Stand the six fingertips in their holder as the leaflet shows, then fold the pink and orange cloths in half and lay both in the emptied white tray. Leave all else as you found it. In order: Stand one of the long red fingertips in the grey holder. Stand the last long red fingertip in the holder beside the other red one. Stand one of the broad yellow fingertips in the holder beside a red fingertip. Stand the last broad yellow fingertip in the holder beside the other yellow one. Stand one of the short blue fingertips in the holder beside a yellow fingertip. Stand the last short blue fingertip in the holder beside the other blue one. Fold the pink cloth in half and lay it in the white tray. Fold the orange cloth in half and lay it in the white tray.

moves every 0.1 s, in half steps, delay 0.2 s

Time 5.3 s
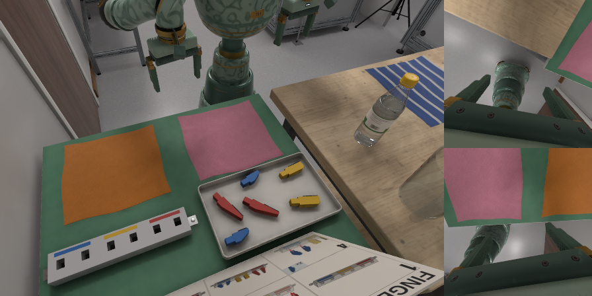C553 R473613390500600500415500447110e426589437 L560611445500600500415500447110e621538481

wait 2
R499502496497496501500
R500506487495490503500
R503510478492482506500
R504512468489476509500
R507514460486470510500
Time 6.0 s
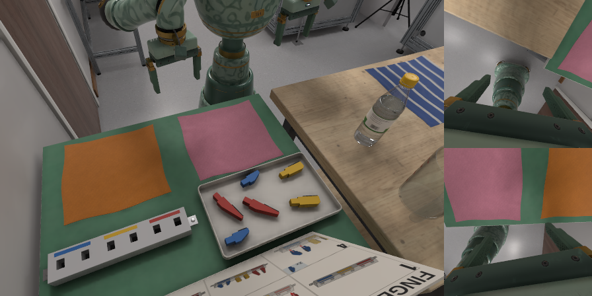C553 R473614389500600498417498444110e427590437 L560611445500600500415500447110e621538481

R510516451483462513500 L499498502
R515516442480454516500e521506486
R522514434477448520500e524504485
R531512426473442523500e530508485
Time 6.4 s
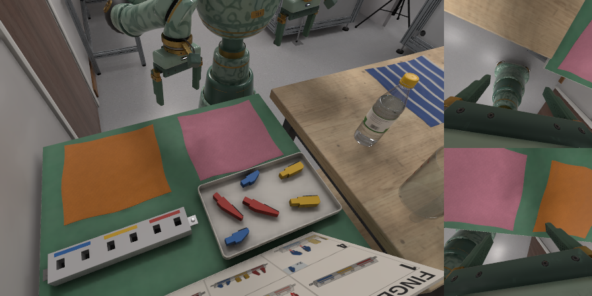C553 R475618380493599487433486428110e431591434 L559611445500600500415500447110e621538481

R541508421470434526500e537510483
R554502415468428532500e540508482
R570494411465424537500e545506479
R584484412461420540500e545504479
